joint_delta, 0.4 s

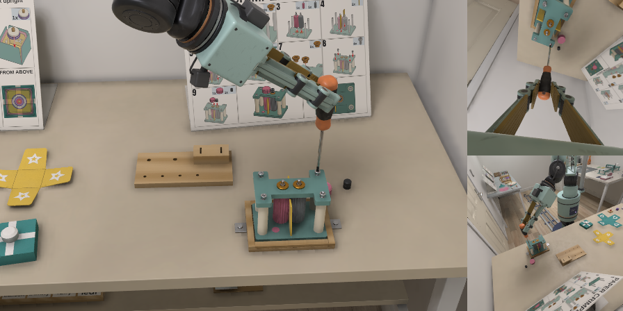R joints 44 24 119 -110 26 -47, 548 -688 289, 20 -75 -63, 97 26 -1, 32. Torso joints 46. Base. Camera -322 -510 869, 77 -3 -63, -5 -100 0

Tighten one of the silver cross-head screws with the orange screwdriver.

R514498446802450190490 B500500500
